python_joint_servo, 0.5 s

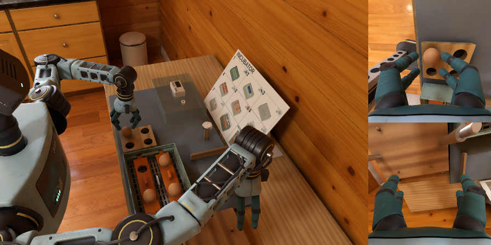R joints 97 11 -80 48 88 -103 -52, 595 -100 226, 0 0 -100, 0 100 0, 112, tips 19 -66 131, 19 66 131, -19 66 131, -19 -66 131. L joints 110 110 -112 136 -93 98 36, 267 390 94, -12 -2 -99, 98 17 -12, 41, tips 19 28 131, 19 -28 131, -19 -28 131, -19 28 131. Torso joints 630. Base. Camera 388 -524 925, 9 73 -68, 99 -12 0
right.servo_j([1.700, 0.185, -1.393, 0.836, 1.529, -1.806, -0.914])
right.gripper.move(0.112)
right.move_thumb(0.019, -0.066, 0.131)
right.move_index(0.019, 0.066, 0.131)
right.move_middle(-0.019, 0.066, 0.131)
right.move_ring(-0.019, -0.066, 0.131)
left.servo_j([1.918, 1.928, -1.955, 2.365, -1.625, 1.717, 0.637])
left.gripper.move(0.041)
left.move_thumb(0.019, 0.028, 0.131)
left.move_index(0.019, -0.028, 0.131)
left.move_middle(-0.019, -0.028, 0.131)
left.move_ring(-0.019, 0.028, 0.131)
torso.move(0.630)
base.move(0.000, 0.000, 0.000)

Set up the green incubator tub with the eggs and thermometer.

left.servo_j([1.851, 1.913, -2.029, 2.338, -1.694, 1.603, 0.625])
left.gripper.move(0.022)
left.move_thumb(0.019, 0.017, 0.131)
left.move_index(0.019, -0.017, 0.131)
left.move_middle(-0.019, -0.017, 0.131)
left.move_ring(-0.019, 0.017, 0.131)
